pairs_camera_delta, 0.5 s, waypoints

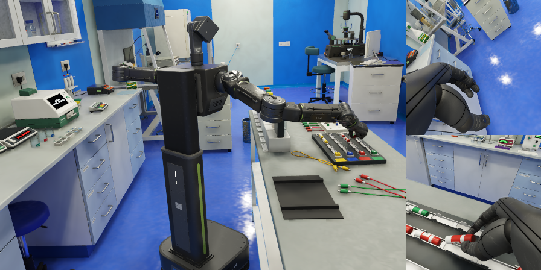R 683 4 1534, 7 60 79, 100 -5 -5, 3, tips 13 28 104, 14 50 105, 6 37 55, -9 35 49, -18 35 44. L -255 -252 2301, 6 95 32, 10 31 -94, 36, tips 13 -15 105, 20 -64 105, 6 -64 105, -8 -34 55, -18 -33 50. Base. Camera 614, -6 -95 -32

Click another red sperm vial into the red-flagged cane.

R: position x=+2 y=+37 z=+10 rotation rx=+0.9 ry=+0.3 rz=+0.1 grip=-3 thumb thumb_x=+1 thumb_y=+7 thumb_z=-2 index index_x=+1 index_y=-6 index_z=-2 middle middle_x=+0 middle_y=+0 middle_z=+0 ring ring_x=+0 ring_y=+0 ring_z=+0 little little_x=+0 little_y=-1 little_z=+1 | L: position x=+0 y=+0 z=+0 rotation rx=-0.1 ry=+0.0 rz=+0.1 thumb thumb_x=+0 thumb_y=+0 thumb_z=+0 middle middle_x=+0 middle_y=-1 middle_z=+0 ring ring_x=+0 ring_y=+0 ring_z=+0 little little_x=+0 little_y=+0 little_z=+0 | base forward=+0 left=+0 turn_left=+0.0
